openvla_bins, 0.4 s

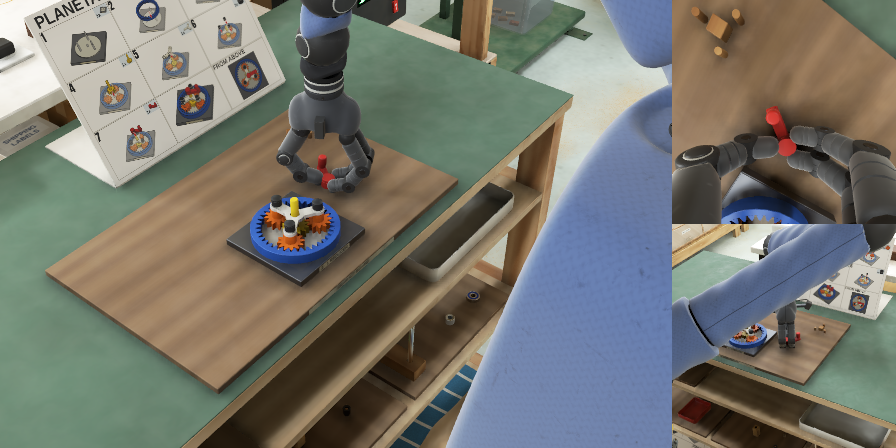R -15 -66 1478, 1 76 65, 99 10 -14, 10, tips 0 -17 157, 15 16 160, -15 15 160. Camera 927, -2 -76 -65

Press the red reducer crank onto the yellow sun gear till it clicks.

127 125 124 128 129 129 0 128 128 128 128 128 128 128 128 128
